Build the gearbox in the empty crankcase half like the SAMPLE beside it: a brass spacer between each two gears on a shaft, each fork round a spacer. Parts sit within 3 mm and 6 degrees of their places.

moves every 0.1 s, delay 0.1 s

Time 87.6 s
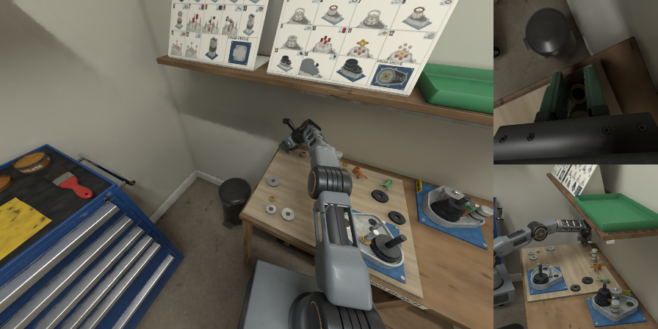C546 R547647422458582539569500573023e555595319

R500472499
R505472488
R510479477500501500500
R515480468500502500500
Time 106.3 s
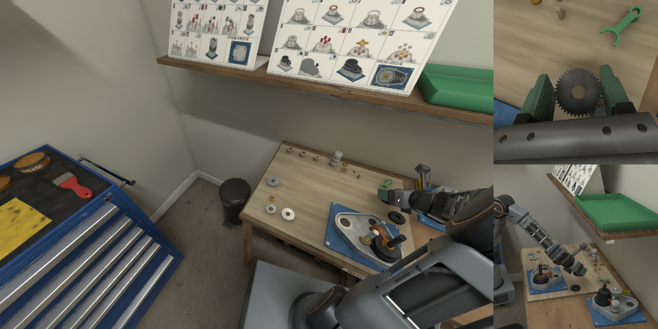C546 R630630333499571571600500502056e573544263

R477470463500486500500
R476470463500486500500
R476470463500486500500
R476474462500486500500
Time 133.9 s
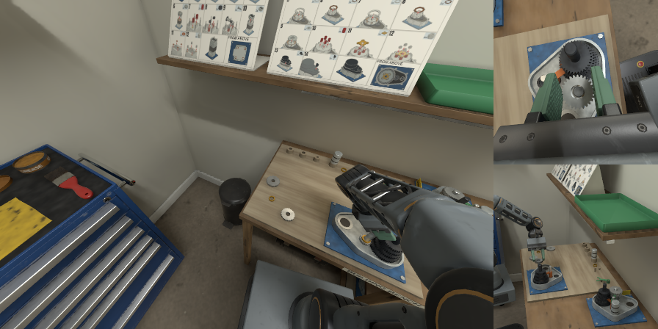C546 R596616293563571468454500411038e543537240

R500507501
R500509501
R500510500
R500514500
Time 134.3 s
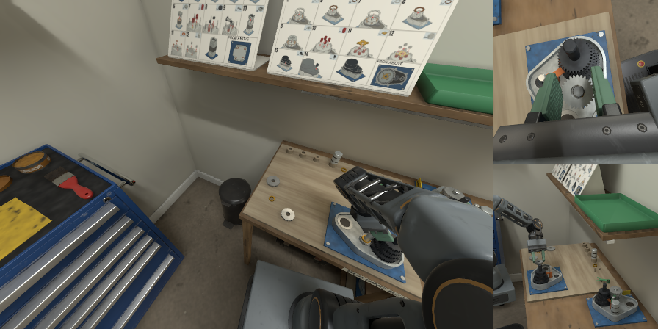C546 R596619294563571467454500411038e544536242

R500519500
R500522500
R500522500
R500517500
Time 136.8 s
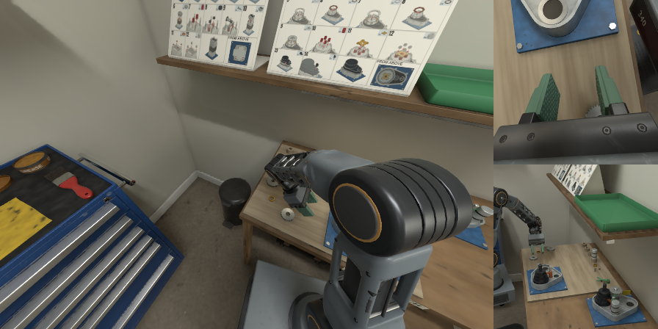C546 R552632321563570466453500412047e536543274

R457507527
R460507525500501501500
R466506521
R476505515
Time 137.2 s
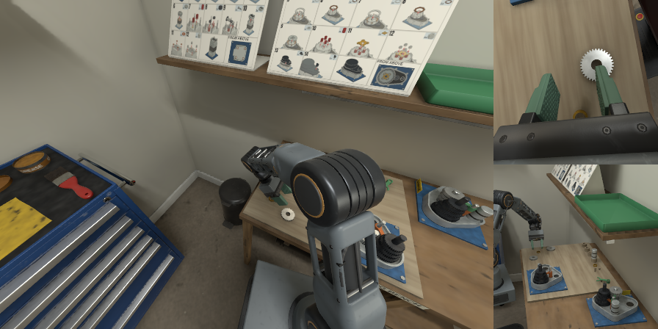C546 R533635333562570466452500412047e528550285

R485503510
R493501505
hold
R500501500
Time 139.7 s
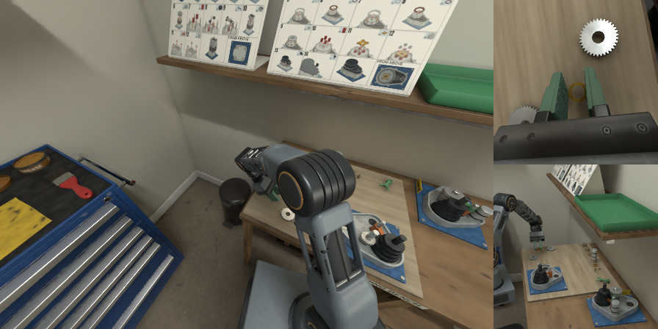C546 R530639336562571466451500413024e525554289

R543479473500499499500
R543479473
R543478473
R542478473
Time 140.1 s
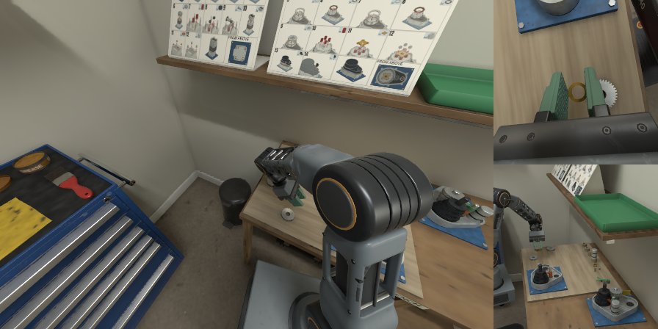C546 R548630325562571466452500412024e535543275

R542478473
R542478473500499500500
R542479474
R544483473499499499500
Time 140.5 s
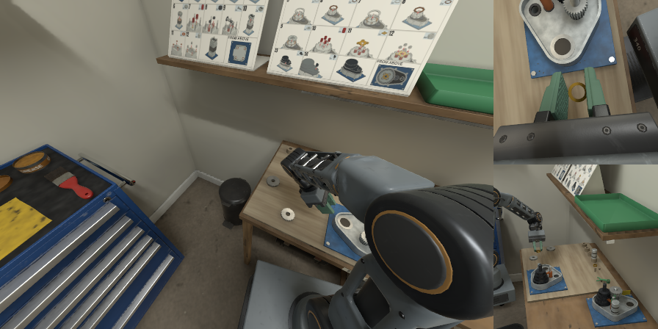C546 R567620313562571467453500412024e543538258

R545489472
R544496473
R539502476500499499500
R531506482
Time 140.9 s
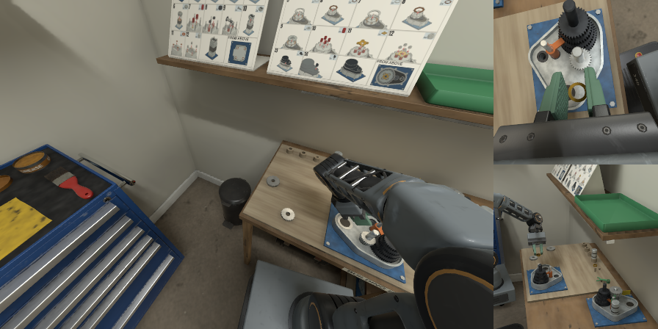C546 R586615300562571467453499412024e544536244

R522506487
R512504493
R505502498
hold
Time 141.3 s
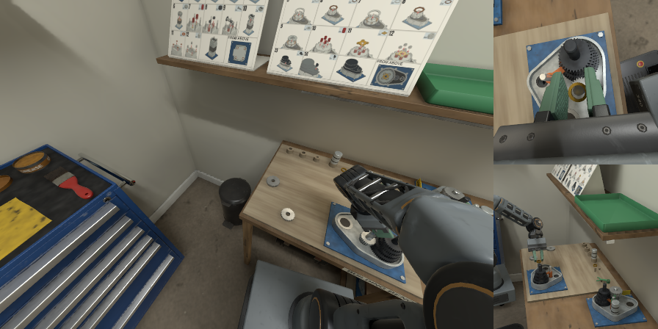C546 R596618294563571467454500411024e543537241

R500500500
hold
hold
hold
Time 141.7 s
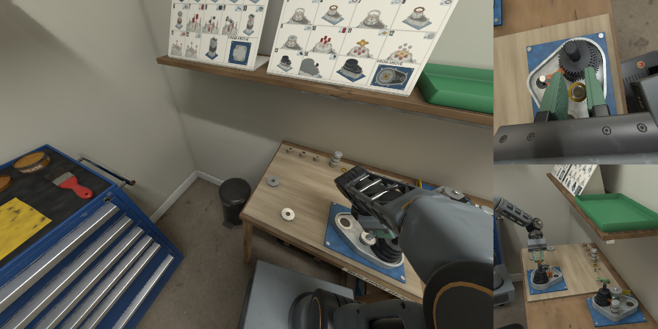C546 R596618294563571467454500411024e543537241

R500502501
R500504501
R500507500
R500510500
R500517500
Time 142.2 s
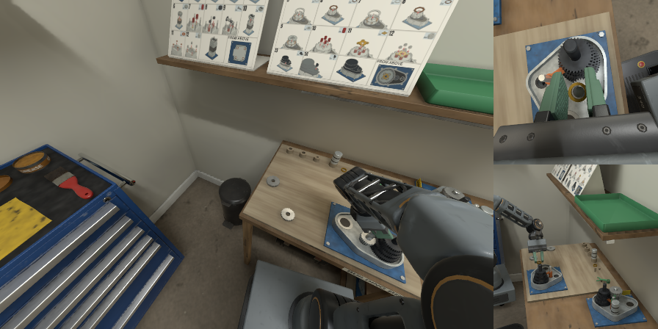C546 R596619294563571467454500411024e544536243

R500523500
R500522500
R500518500
R500509500
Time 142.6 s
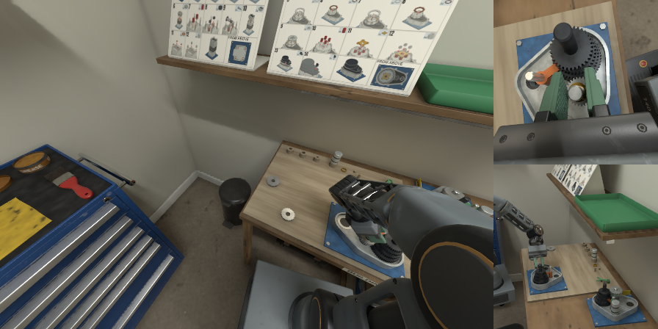C546 R596628294563570467454500411024e546537249

hold
R500500500
hold
R500500500500500500540
R500499500500500500540
R500499500500500500540
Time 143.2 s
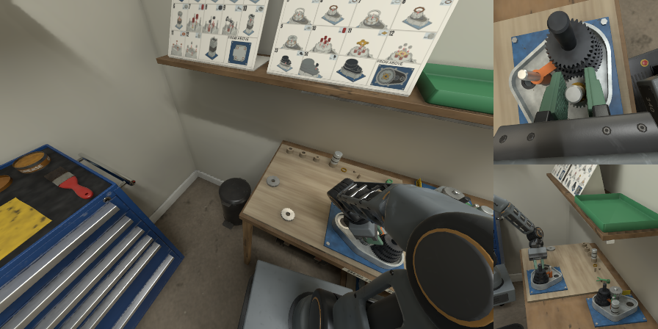C546 R596631294563571467454500411024e546537251

R500498500500500500540
R499497500500500500537
R495490502
R488484506
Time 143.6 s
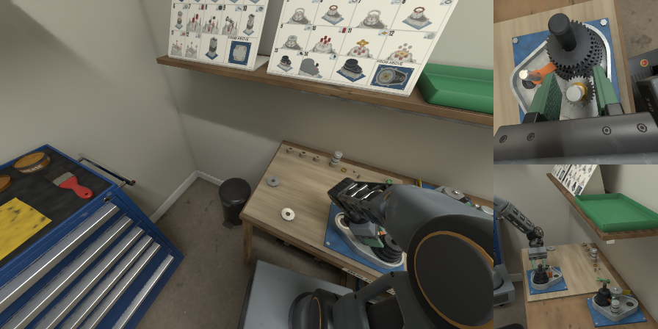C546 R596630294563571467454500411046e546537250

R473490512500501500500
R458500519
R452508521500501500500
R452511521500502501500
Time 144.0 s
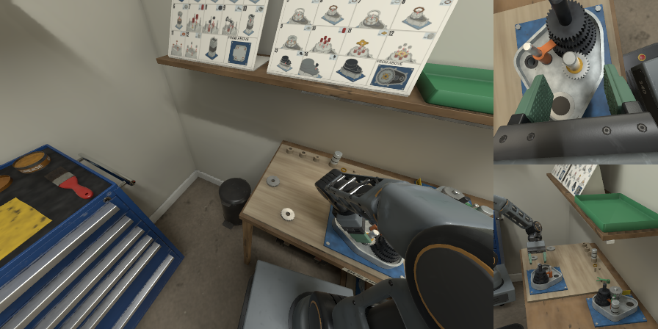C546 R584626299563570467454500411065e545537250

R452511521
R451511522
R451512521500501500500
R453512521500502501500
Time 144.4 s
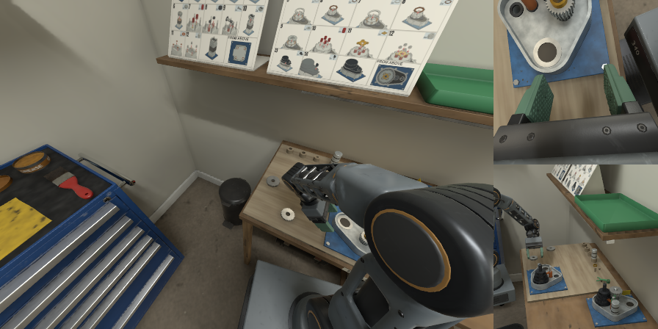C546 R563630309562570466452500412065e541539262

R456511519500502501500
R462509517
R472507513
R482505508
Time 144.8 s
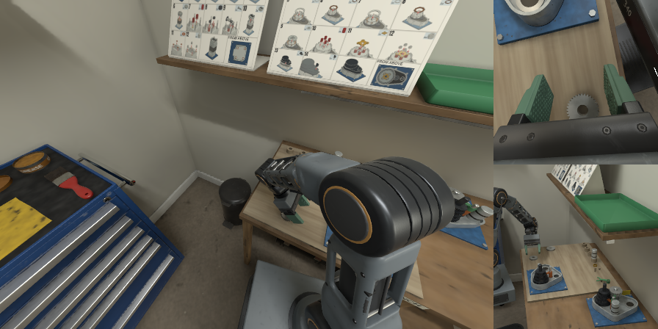C546 R544635317562570465451500413065e534543274

R491503504
hold
hold
hold
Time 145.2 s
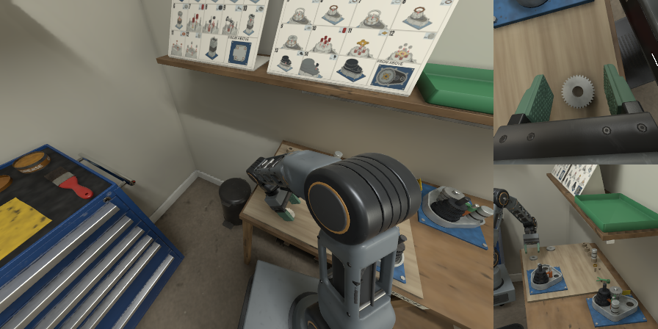C546 R539636320562571465450500413065e531545277

hold
R501510502
R502520503
R501521502
R500517501
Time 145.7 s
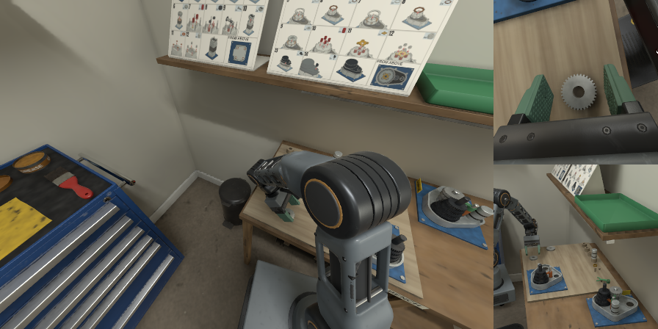C546 R539640320561571465450500413065e531546280

R500509500
hold
hold
hold
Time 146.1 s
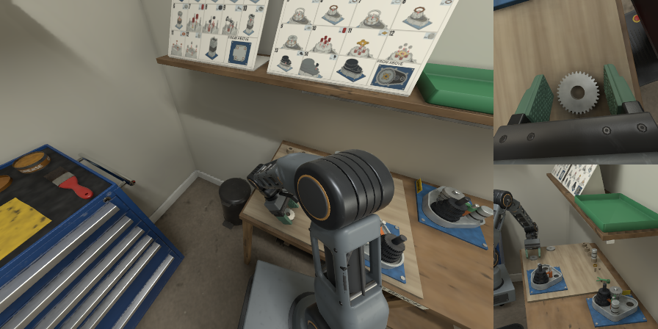C546 R539645320561571465450500413065e530548283

R500500500500501500460
R500500500500501500460
R500500500500500500460
R500500500500500500460
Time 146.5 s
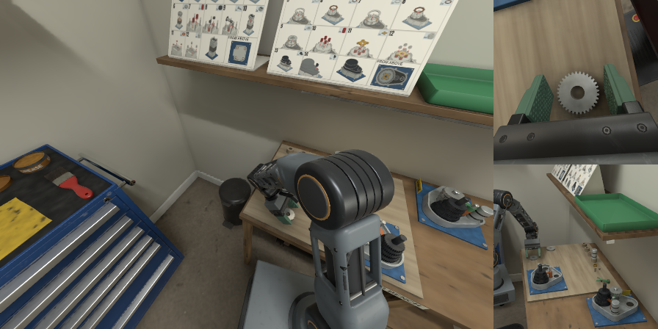C546 R539645320561571464450500414062e530548283

R500500500500500500460
R500500500500500500490
R501498500500500500490
R504488499500500500490
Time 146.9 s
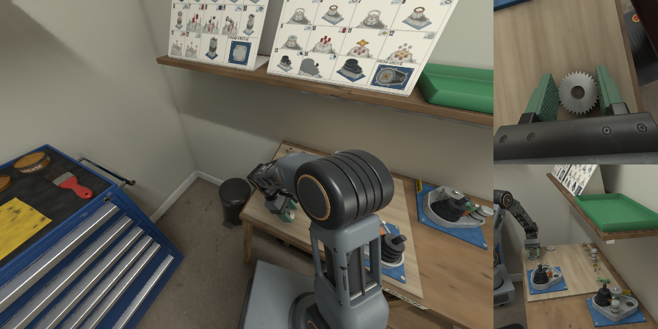C546 R539645320561571464450500414048e530548283

R509478496
R521475490500499500500
R534475484
R539475482
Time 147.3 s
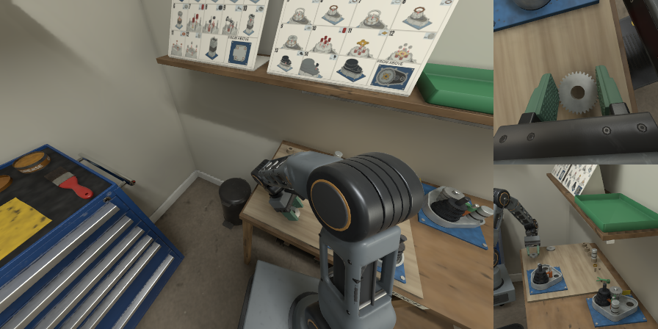C546 R544637318561571465450500413048e534544276

R540475481500499499500
R540475482
R540475482500499500500
R540475482
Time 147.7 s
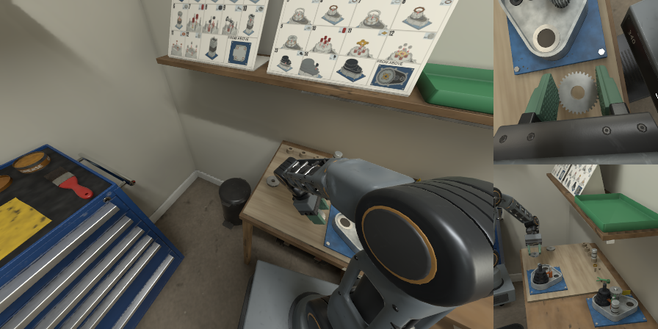C546 R562626310562571466451500413048e542538261

R540476481500499499500
R541481481
R543487480499498499500
R540495483
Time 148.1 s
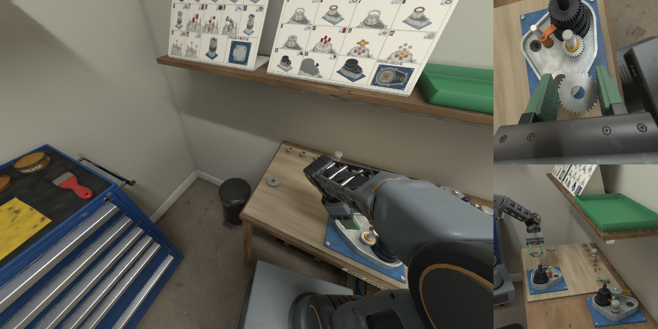C546 R580617301562571466452500412048e544536245

R533502485500499499500
R524505490
R516505493
R508503497
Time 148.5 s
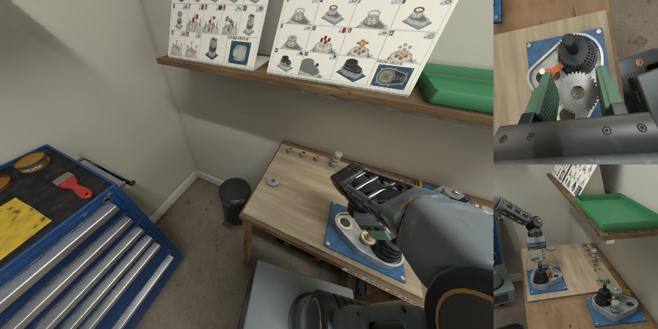C546 R594616294563571467454500411048e543537241

hold
hold
hold
hold
R500502501
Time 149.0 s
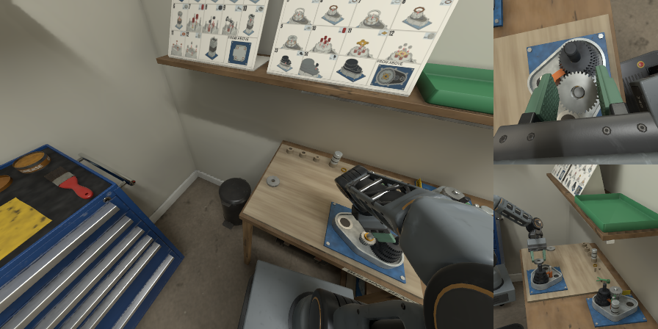C546 R596617294563571467454500411048e543537241

R500504501
R500507500
R500510500
R500515500
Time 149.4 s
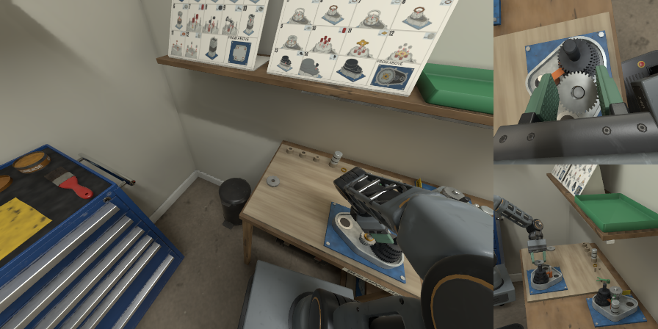C546 R596620294563571467454500411048e544536242

R500519500
R500519500
R500515500
R500508500
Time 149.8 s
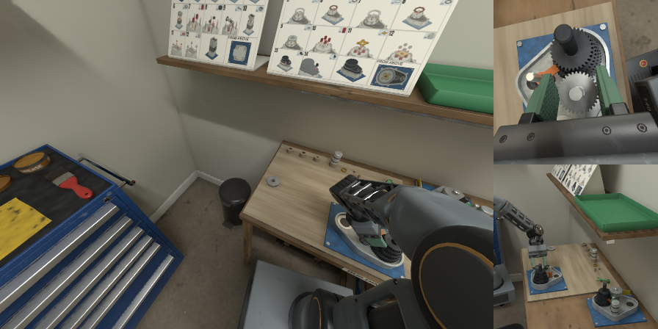C546 R596628294563571467454500411048e545537248

hold
hold
R500499500500500500510
R500499500500500500509
R500498500
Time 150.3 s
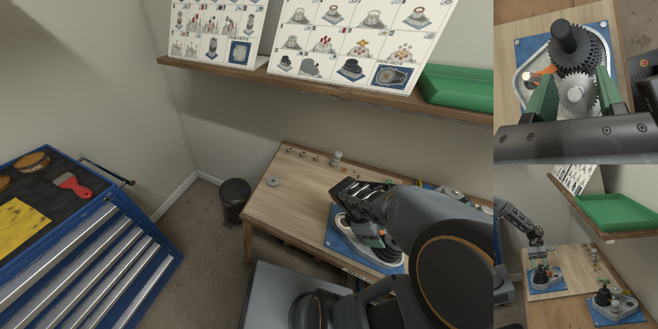C546 R596629294563571467454500411048e546537249

R500496500
R500487501
R501476503501503501500
R504468510503513504500
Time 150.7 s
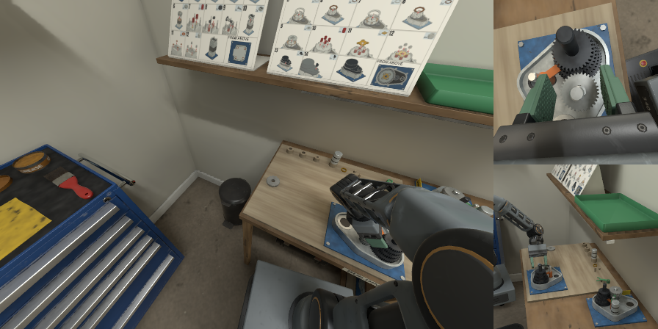C546 R596624294562571467453500412057e545537247

R507468518504524507500
R509482526507533509500
R510497530510539509500
R510507532511540508500
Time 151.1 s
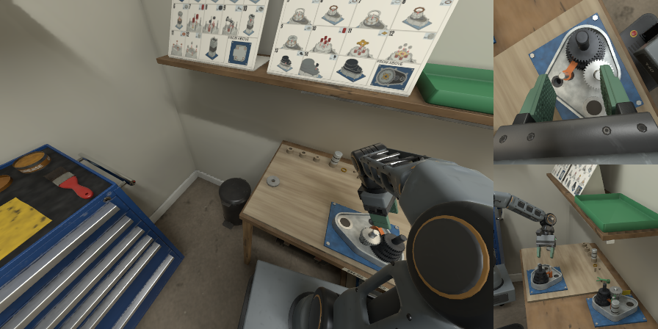C546 R600614303538580454422500437057e548537253

R509510533512540506500
R508510534514541504500
R507510534514540502500
R507509535514540499500
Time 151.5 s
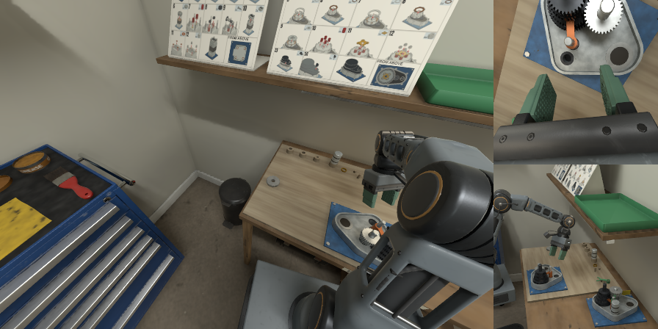C546 R604618318502591458400500495057e559542269

R507510537514541497500
R507510538514540495500
R507510538513540493500
R507510540510541492500
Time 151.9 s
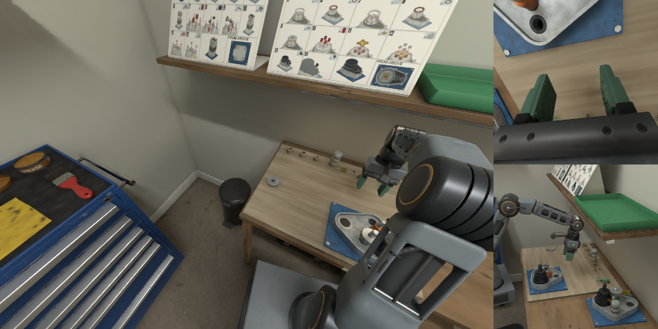C546 R607623334488598481416501555057e566547276

R507510541508541493500
R506511543504542496500
R504511543500542502500
R503513542498540510500
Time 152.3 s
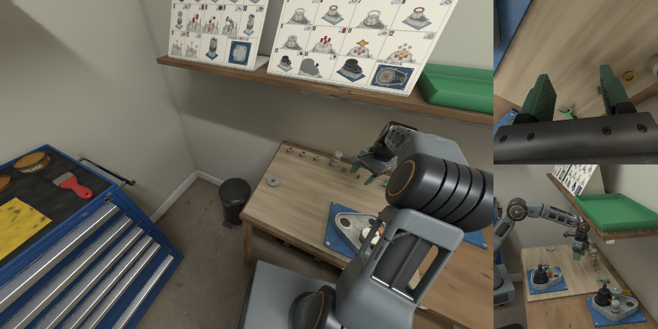C546 R610627353489599496466500594057e570552284

R502513540499539516500
R502513538502537520500
R501512537504536521500
R502511533506533519500
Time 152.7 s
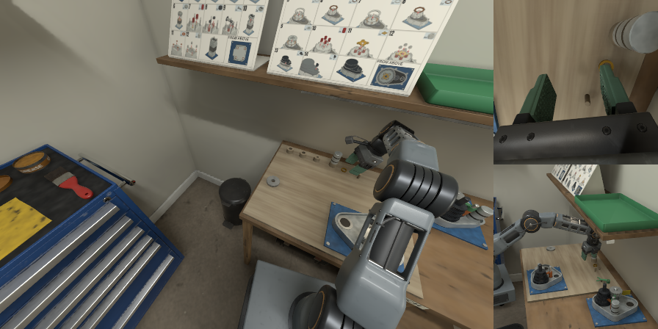C546 R611633370465593509525500597057e580568296

R502509528508528516500
R503507520507521512500
R502505513505513507500
R500503506503507503500
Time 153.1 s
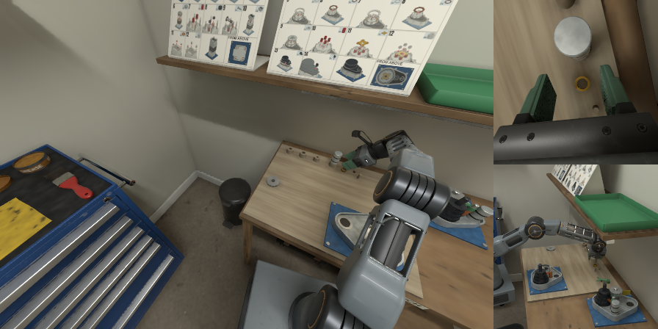C546 R613637381454582533559501581057e585576299

hold
R500499500
hold
hold
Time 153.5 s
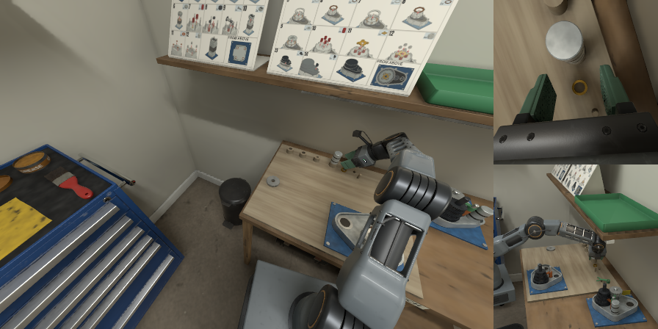C546 R613637382454581537562500578057e585575298

R499512500500500500484
R499522500
R500522501
R500515500
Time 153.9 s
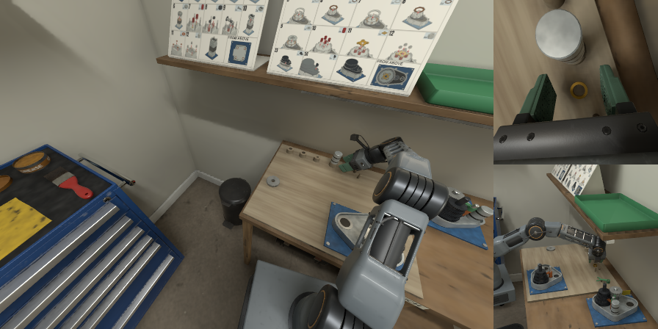C546 R612643382454581536562500578053e586577299

R500509500
R500503500
hold
hold
hold
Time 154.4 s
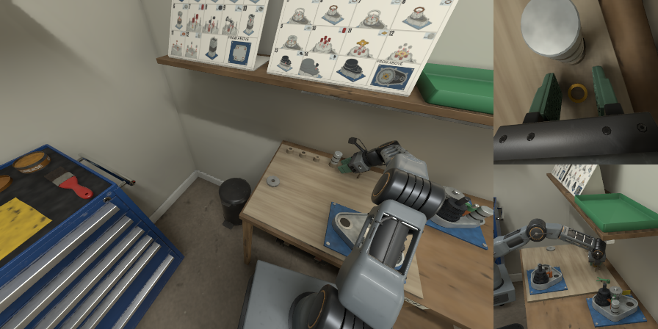C546 R612646382454581536562500578041e586579300

hold
R500500500500500500460
hold
hold
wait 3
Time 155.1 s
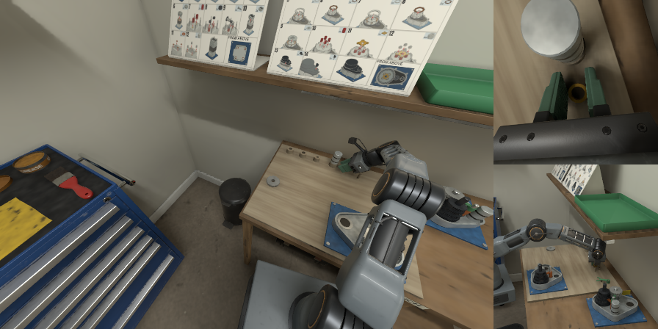C546 R612646382454581537562500578024e586579300

hold
hold
R499494498500498500500
R498483494500494500500
R496477484500484500500
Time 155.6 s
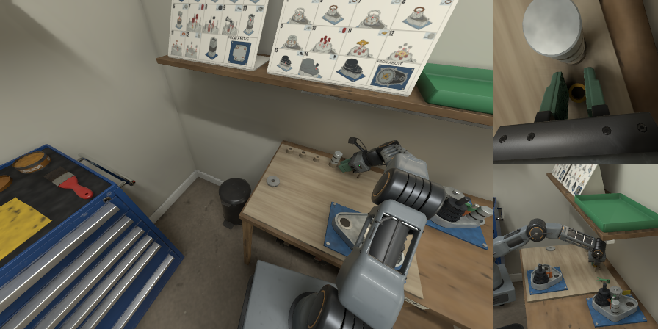C546 R612645382453581536561500579023e586578299

R492478470500470500500
R490480460500461500500
R489481457499458500500
R489483457499457499500
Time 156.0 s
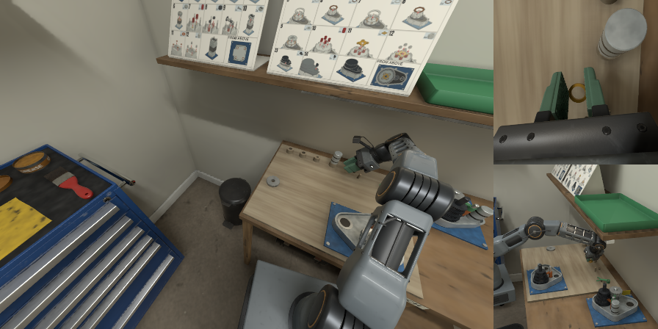C546 R609636370443581516526499597023e586575297

R490483457499457498500
R490484457500458495500
R490487457503458492500
R489489458506459490500
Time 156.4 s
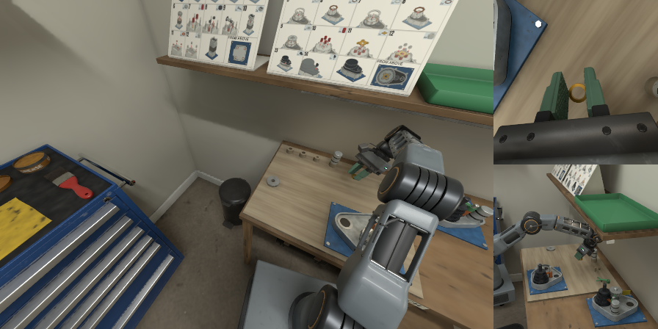C546 R605628351448583480463500593023e581567295

R490492459510461488500
R490494461513462488500
R490495462515462489500
R491495462516462492500
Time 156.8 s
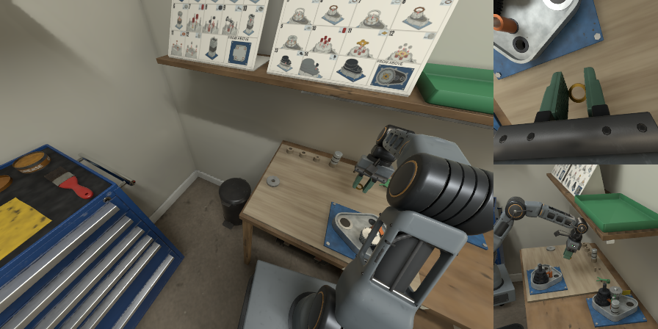C546 R600624333480593471417499555023e567549280

R493493462515462496500
R496490466507462498500
R499486470493463498500
R503484475481466496500
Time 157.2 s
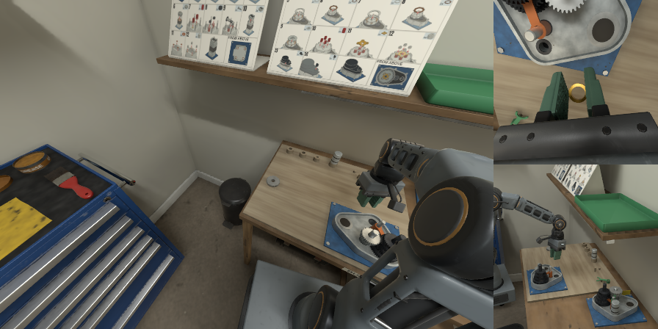C546 R597621317500599485400500500023e554538259

R506485480473471493500
R505489480474471489500
R502496477481467489500
R498502473489465492500
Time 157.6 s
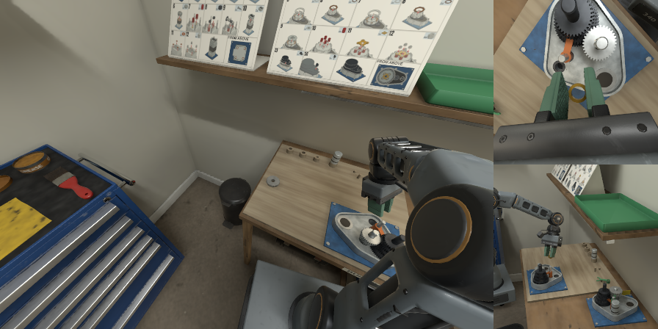C546 R598615307523588458412501452023e551538257

R497507474495467496500
R496508478498473498500
R497506484500481499500
R498504491500489500500
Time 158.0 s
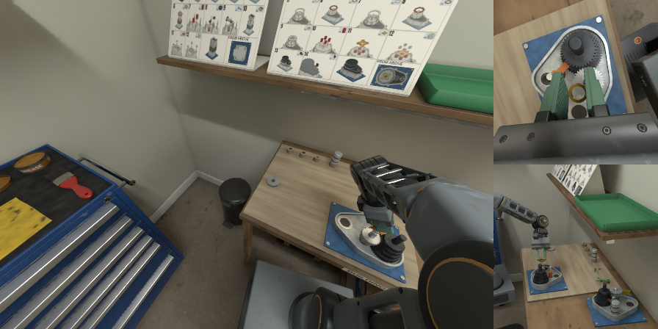C546 R597617296549581468446500416023e544536243

hold
hold
hold
hold
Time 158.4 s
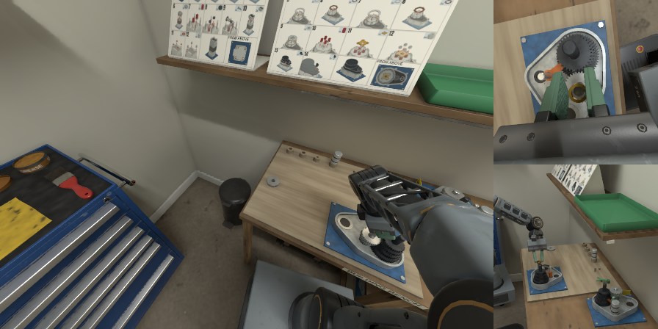C546 R597618293552581473454500411023e542537238

hold
R501501500
R501503500
R501506500
R500509500
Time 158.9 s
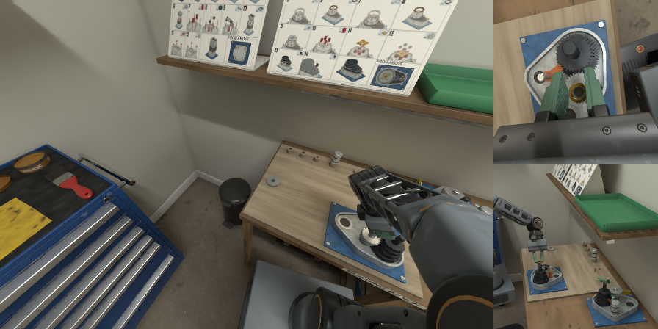C546 R597619293552581473454500411023e542537239

R500512500
R500515500
R500514500
R500510500
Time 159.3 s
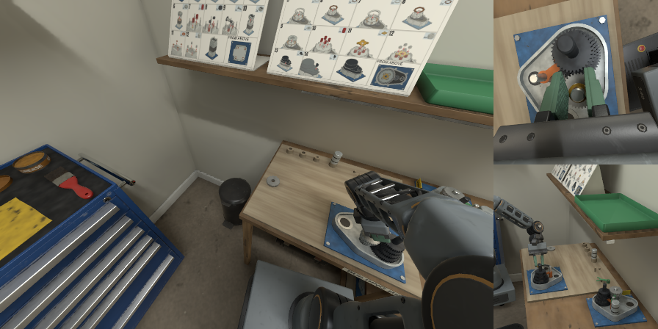C546 R597625293552581473454500411023e543536242

R500505500
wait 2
R500499500500500500514
hold
R500499500
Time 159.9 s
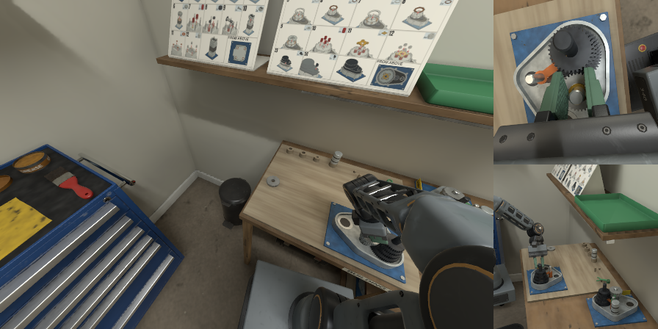C546 R597627293552581473454500411023e544536243

R500496501
R500486501
R503475503501499500500
R514469514501495502500
